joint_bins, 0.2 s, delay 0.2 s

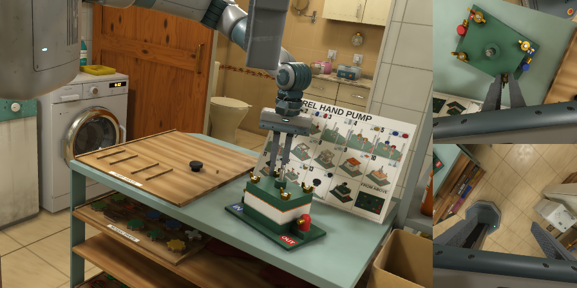R joints 125 58 -98 126 -62 97 -112, 436 -289 497, 0 0 -100, 0 -100 0, 128. L joints 82 54 -108 101 -100 67 -50, 573 356 118, 0 0 -100, -99 17 0, 16. Torso joints 904. Camera 411 -687 530, -1 95 -32, 99 5 11

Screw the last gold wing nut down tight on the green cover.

128 128 128 128 128 128 128 255 132 127 122 126 132 126 40 0 127
